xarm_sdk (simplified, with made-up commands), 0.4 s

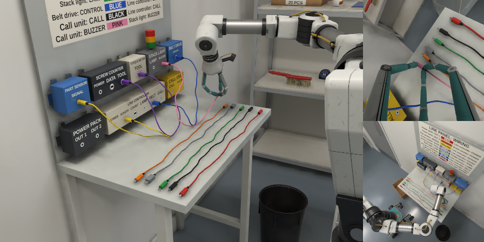R 650 -465 72, 11 -48 -87, -19 85 -49, 14, tips 0 -25 200, 8 3 198, -6 4 198. Base. Camera -56 759 584, 54 -73 -41, -81 -58 -4
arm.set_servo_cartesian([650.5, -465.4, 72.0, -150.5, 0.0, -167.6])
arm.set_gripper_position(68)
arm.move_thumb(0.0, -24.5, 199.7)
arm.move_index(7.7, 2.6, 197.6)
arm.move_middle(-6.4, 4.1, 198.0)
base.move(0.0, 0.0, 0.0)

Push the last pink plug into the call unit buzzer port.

arm.set_servo_cartesian([644.0, -472.9, 88.1, -150.3, -0.1, -147.0])
arm.set_gripper_position(0)
arm.move_index(-2.5, 1.8, 194.2)
arm.move_middle(3.4, 3.7, 194.9)
base.move(0.0, -0.1, 0.0)
